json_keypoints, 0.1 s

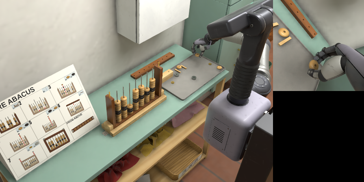R 553 -504 61, 0 0 -100, 100 0 0, 22, tips 13 22 104, 20 55 105, 6 57 105, -8 35 51. Base. Camera -266 753 1086, 54 -52 -66, -69 -72 0
{"arm": {"points": [552.1, -503.9, 180.6, 531.6, -504.2, 60.5, 573.6, -504.1, 60.7], "thumb": [12.7, 21.5, 104.2], "index": [19.5, 55.4, 104.9], "middle": [5.6, 56.9, 105.2], "ring": [-8.1, 34.6, 51.2]}, "base": [0.0, 0.0, 0.000]}

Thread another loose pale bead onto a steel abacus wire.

{"arm": {"points": [537.3, -463.7, 209.2, 524.1, -463.8, 89.2, 551.3, -463.8, 89.3], "thumb": [12.7, 25.6, 103.5], "index": [19.1, 53.8, 104.4], "middle": [5.6, 55.0, 104.2], "ring": [-8.1, 34.6, 51.1]}}
